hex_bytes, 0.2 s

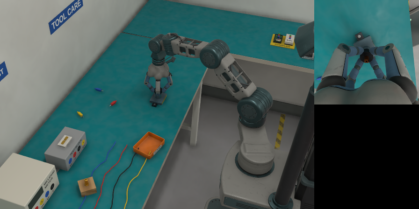R 9 1211 1515, 0 100 0, -4 0 -100, 30, tips 0 -24 157, 24 0 157, 0 24 157, -25 0 157. Camera 1275, 0 65 76, 100 0 0

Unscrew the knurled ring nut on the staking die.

8008008007F57F8350DC28006CC89A9B48009008009C190D63280090D
